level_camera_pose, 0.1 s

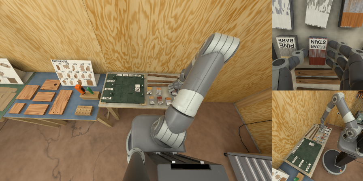R 412 851 485, 0 100 0, -100 0 3, 54, tips 0 -39 176, 30 38 178, 0 38 178, -30 37 178. Base. Camera 878, 0 87 50, 100 0 0
R603713371500600500400500503054t500500500i500500500m500500500r500500500 B500500500

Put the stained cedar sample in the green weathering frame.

hold
